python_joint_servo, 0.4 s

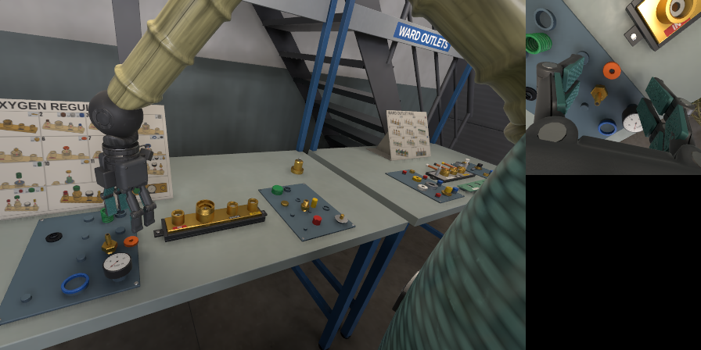R joints 131 -16 31 94 -22 -39 117, 688 181 969, 0 1 -100, -93 -37 0, 79. Torso joints 701. Camera 181 255 1334, 66 -60 -45, -61 -78 14
arm.servo_j([2.288, -0.274, 0.544, 1.635, -0.375, -0.678, 2.047])
arm.gripper.move(0.079)
torso.move(0.701)

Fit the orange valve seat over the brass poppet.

arm.servo_j([2.235, -0.278, 0.547, 1.620, -0.433, -0.658, 2.247])
torso.move(0.700)
